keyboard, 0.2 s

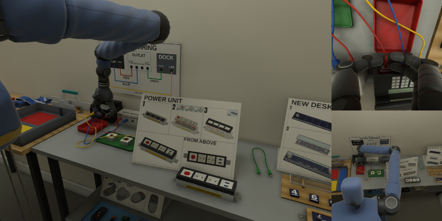R -353 540 1236, -10 99 4, -88 -11 46, 17, tips 0 -20 159, 15 18 160, -15 21 160. Base. Camera 593, 0 38 92, 100 0 0

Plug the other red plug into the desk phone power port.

> a1 r12 s4 k1 l1 x1 middle 0 -1 0
